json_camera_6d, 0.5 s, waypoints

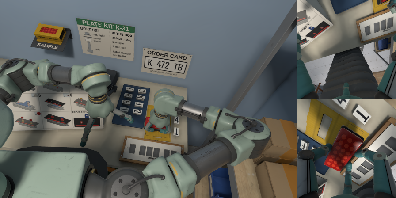R 41 128 861, -7 50 86, -11 86 -51, 54, tips 0 -48 146, 20 20 141, -21 19 142. L -176 94 708, -9 66 75, 99 2 10, 142, tips 0 109 127, 94 -55 130, -94 -55 130. Base. Camera 800, 9 -66 -75
{"right": {"position": [0.041, 0.128, 0.861], "rotation": [0.992, 0.130, 0.010, -0.107, 0.856, -0.506], "gripper": 0.054, "thumb": [0.000, -0.048, 0.146], "index": [0.020, 0.020, 0.141], "middle": [-0.021, 0.019, 0.142]}, "left": {"position": [-0.176, 0.094, 0.708], "rotation": [-0.053, -0.755, 0.654, 0.994, 0.020, 0.104], "gripper": 0.142, "thumb": [0.000, 0.109, 0.127], "index": [0.094, -0.055, 0.130], "middle": [-0.094, -0.055, 0.130]}, "base": [0.000, 0.000, 0.000]}

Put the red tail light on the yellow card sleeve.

{"right": {"position": [0.035, 0.125, 0.860], "rotation": [0.992, 0.122, 0.015, -0.098, 0.856, -0.507], "gripper": 0.039, "thumb": [0.000, -0.029, 0.143], "index": [0.016, 0.008, 0.138], "middle": [-0.018, 0.008, 0.139]}, "left": {"position": [-0.183, 0.092, 0.709], "rotation": [-0.054, -0.754, 0.655, 0.995, 0.017, 0.101], "gripper": 0.142, "thumb": [0.000, 0.110, 0.126], "index": [0.095, -0.056, 0.128], "middle": [-0.095, -0.056, 0.128]}, "base": [-0.001, -0.013, 0.004]}
